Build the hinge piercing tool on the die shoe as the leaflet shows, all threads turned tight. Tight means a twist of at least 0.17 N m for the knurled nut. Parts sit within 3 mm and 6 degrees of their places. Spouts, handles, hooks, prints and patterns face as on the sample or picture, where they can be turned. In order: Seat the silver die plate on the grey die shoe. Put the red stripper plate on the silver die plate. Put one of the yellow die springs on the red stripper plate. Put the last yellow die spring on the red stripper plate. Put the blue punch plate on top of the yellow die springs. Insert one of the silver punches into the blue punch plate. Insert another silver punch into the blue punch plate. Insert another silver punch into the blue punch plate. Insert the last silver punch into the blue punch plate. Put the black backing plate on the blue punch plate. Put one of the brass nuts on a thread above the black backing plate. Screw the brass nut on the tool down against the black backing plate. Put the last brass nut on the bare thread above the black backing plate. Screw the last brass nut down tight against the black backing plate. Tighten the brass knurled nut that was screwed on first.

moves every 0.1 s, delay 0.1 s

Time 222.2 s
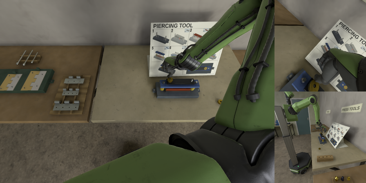C560 R544639365501600499476501597034t516525623i524574625m506574626r490540566e576524326

R510499492500498500500t496494501
R507500489t498493501
R504500487501498501500t500493501
R500500487t502495500
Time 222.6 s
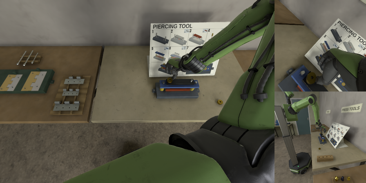C560 R547640361501600499474501597039t511520624i524574625m506574626r490540566e583526323

R496500488t503497500
R492500490500500500500t503498500
R491500493500501500500t502501500
R493501496t503503500
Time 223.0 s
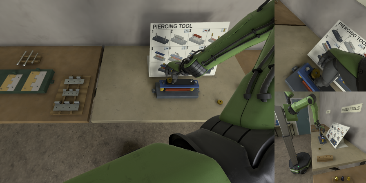C560 R545639356500600499474501596043t514516625i524574625m506574626r490540566e586527321

hold
Rt501503500
Rt501504500
hold
